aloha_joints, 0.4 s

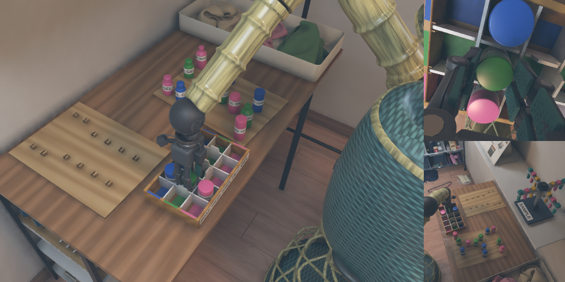R joints 139 -14 56 103 -36 -49 70, 504 296 883, 0 0 -100, 16 -99 0, 42. Torso joints 498. Camera 58 753 1726, 42 -53 -74, -76 -65 3
[2.433, -0.236, 0.981, 1.800, -0.631, -0.848, 1.215, 0.38, 0.498]

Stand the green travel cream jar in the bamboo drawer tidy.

[2.432, -0.238, 0.979, 1.800, -0.631, -0.846, 1.215, 0.51, 0.498]
